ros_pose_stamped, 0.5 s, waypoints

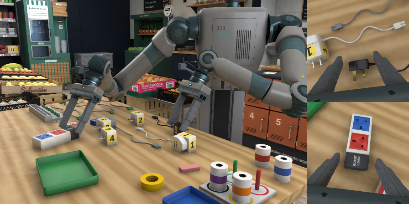R 456 -633 38, 47 -32 -82, -57 -82 0, 85. L 428 -249 47, 26 -42 -87, -85 -53 0, 74. Camera 1394 -271 364, -97 -6 -23, -6 100 0
right_pose: {position: {x: 0.4557, y: -0.6328, z: 0.0379}, orientation: {x: 0.911, y: -0.284, z: 0.287, w: 0.089}}
right_gripper: {position: 0.0853}
left_pose: {position: {x: 0.4276, y: -0.2487, z: 0.0466}, orientation: {x: 0.844, y: -0.470, z: 0.226, w: 0.125}}
left_gripper: {position: 0.0735}

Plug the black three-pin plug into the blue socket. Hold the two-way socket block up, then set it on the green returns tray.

right_pose: {position: {x: 0.4587, y: -0.6332, z: 0.0184}, orientation: {x: 0.910, y: -0.284, z: 0.288, w: 0.089}}
left_pose: {position: {x: 0.4290, y: -0.2508, z: 0.0317}, orientation: {x: 0.842, y: -0.472, z: 0.226, w: 0.126}}
